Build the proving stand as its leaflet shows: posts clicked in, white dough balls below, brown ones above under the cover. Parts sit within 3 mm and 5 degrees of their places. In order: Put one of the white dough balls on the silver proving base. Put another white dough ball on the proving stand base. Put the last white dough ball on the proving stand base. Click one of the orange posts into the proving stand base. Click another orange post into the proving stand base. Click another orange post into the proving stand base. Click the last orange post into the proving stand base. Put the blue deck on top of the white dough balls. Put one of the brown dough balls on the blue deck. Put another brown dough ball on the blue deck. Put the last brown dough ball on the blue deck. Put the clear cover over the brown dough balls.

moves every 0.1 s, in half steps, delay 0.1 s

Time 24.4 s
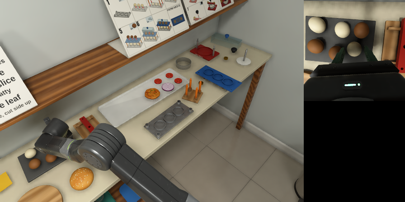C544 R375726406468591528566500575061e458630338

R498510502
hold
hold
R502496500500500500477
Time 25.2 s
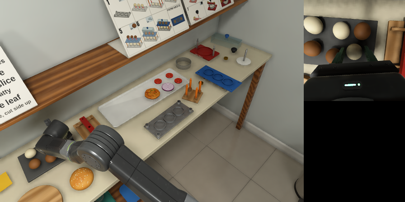C544 R374728406469591528566500575050e457631339

hold
hold
R502496498
hold
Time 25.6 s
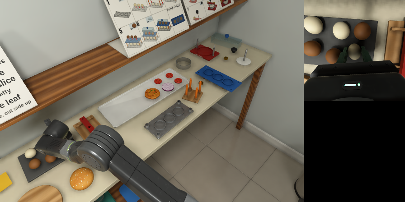C544 R374728406469591528566500575040e457631338

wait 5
R504496500
hold
hold
hold
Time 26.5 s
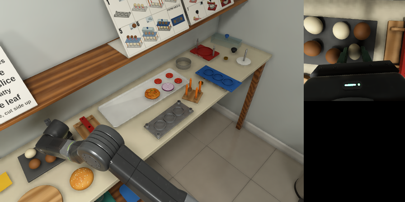C544 R374728406469591528566500575040e457631339

R502488498
R504476498
R516470503
R533470510
R555470520
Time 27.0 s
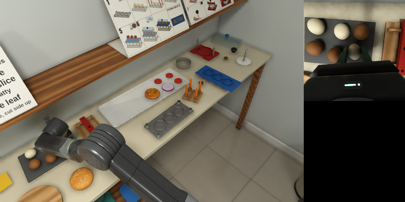C544 R378722407468591528566500575040e460627338

R573472525
R588476530
R596476532
R600478535
